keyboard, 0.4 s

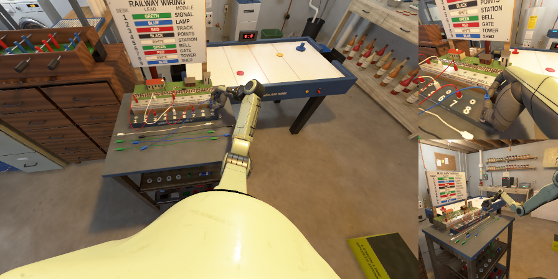R 15 595 651, -59 80 -13, -24 -2 97, 0, tips 23 42 128, 25 68 131, 8 55 75, -13 52 67. Base. Camera 668, 0 81 58, 100 0 0

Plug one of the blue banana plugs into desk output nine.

> f11 s1
